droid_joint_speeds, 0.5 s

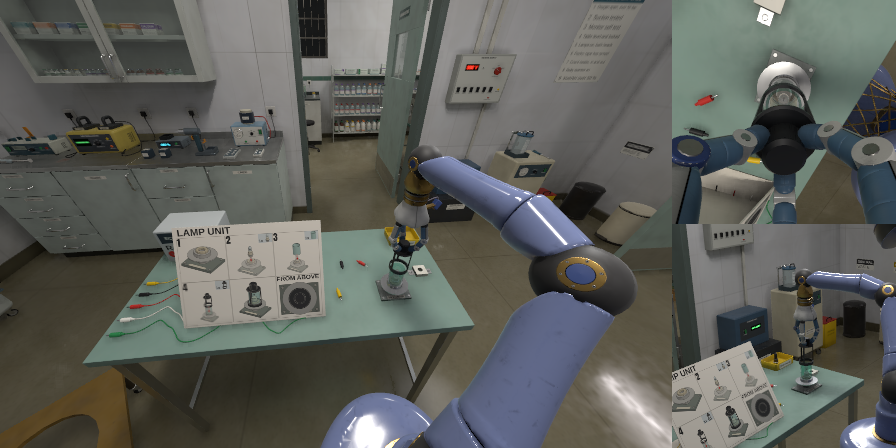R joints 58 43 87 81 -42 94 -152, 517 -66 1030, 0 1 -100, -100 7 0, 25, tips 0 -21 146, 18 10 146, -17 10 146. Torso joints 427. Camera 28 148 1467, 81 -2 -59, -3 -100 0

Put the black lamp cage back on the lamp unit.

[0.00, 0.03, 0.00, 0.06, -0.04, -0.04, -0.06, 0.93, 0.002, -0.015, 0.013, 0.018, 0.006, 0.018, -0.017, 0.009, 0.020, 0.000]
